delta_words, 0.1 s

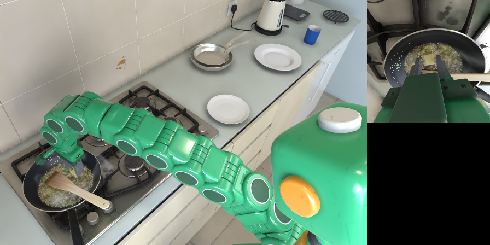R -341 878 588, -1 100 0, 84 1 -55, 39. Camera 1866, 4 73 68, 100 -5 0

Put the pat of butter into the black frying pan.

R right 3 up 42 tipaway 0
